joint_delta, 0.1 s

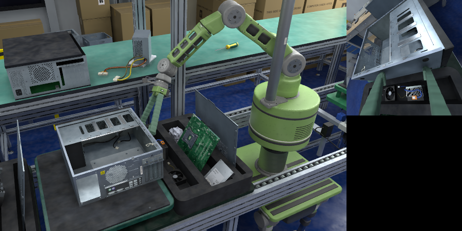R joints -73 47 88 63 33 118, 145 771 969, -35 53 -77, 92 2 -40, 140. Torso joints 23. Camera -1045 1199 1846, 76 -37 -53, -44 -90 0

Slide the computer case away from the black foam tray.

R470512476486468559500
